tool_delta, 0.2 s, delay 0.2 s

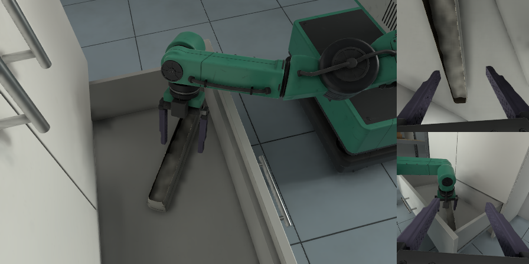R 2 424 731, -48 17 -86, -87 -1 49, 80. L -79 665 434, -12 94 -32, 96 2 -29, 80. Camera 741, -5 82 57, 100 6 0

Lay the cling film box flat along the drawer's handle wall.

R500500500500500500500 L525481518509502496500
